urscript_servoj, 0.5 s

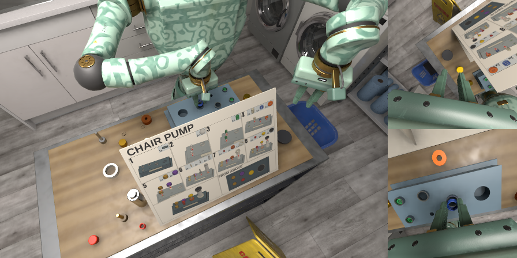R joints 94 25 -93 121 118 -106 119, 360 -57 92, 0 0 -100, 20 -98 0, 22. L joints 106 32 -79 82 145 -134 67, 540 185 256, 0 -1 -100, -55 -84 1, 24. Torso joints 318. Base. Camera 817 -162 729, -48 8 -87, 22 98 -3
servoj([1.6380, 0.4313, -1.6314, 2.1147, 2.0563, -1.8529, 2.0707]) # right
rq_move(205) # right
servoj([1.8510, 0.5628, -1.3851, 1.4331, 2.5269, -2.3330, 1.1759]) # left
rq_move(200) # left
set_torso([0.318])
set_base([0.000, 0.000, 0.0000])

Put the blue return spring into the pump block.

servoj([1.6234, 0.4344, -1.6368, 2.1133, 2.0362, -1.8478, 2.0650]) # right
rq_move(210) # right
set_base([0.000, 0.000, -0.0001])
